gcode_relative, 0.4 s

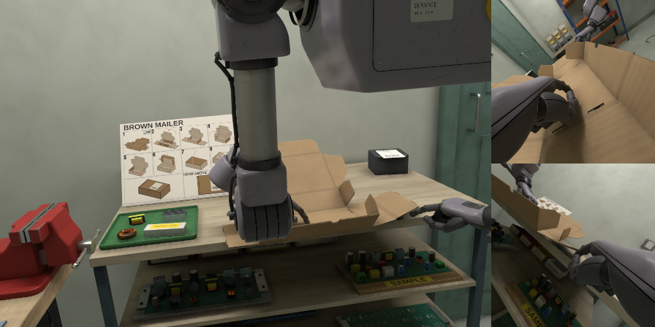R 305 -250 830, 54 27 -80, 71 36 60, 0, tips 32 78 94, 26 109 122, 5 40 64, -11 37 59, -27 36 54. L 396 121 847, 2 -19 -98, -14 97 -19, 0, tips 33 -78 95, 27 -111 121, 5 -40 64, -11 -37 59, -27 -36 54. Base. Camera -489 296 1268, 96 -9 -25, -12 -99 -8

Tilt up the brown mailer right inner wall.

T1 G91 G1 X7.0 Y14.7 Z52.6 A-1.7 B3.5 C8.8 S0.0
